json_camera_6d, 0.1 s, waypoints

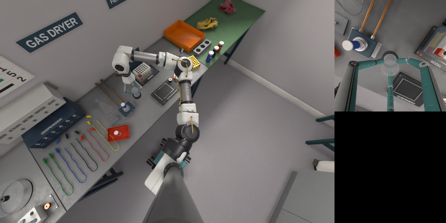R -253 -161 880, 0 36 93, 68 -68 26, 43, tips 0 -27 199, 24 14 199, -24 15 199. Camera 890, 0 -36 -93
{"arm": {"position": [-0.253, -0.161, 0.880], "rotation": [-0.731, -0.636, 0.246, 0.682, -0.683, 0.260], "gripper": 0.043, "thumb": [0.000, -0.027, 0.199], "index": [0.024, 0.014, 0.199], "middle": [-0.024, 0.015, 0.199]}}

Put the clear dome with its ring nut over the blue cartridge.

{"arm": {"position": [-0.275, -0.154, 0.817], "rotation": [-0.828, -0.522, 0.203, 0.560, -0.773, 0.297], "gripper": 0.028, "thumb": [0.000, -0.011, 0.195], "index": [0.004, 0.002, 0.193], "middle": [-0.003, 0.001, 0.192]}}
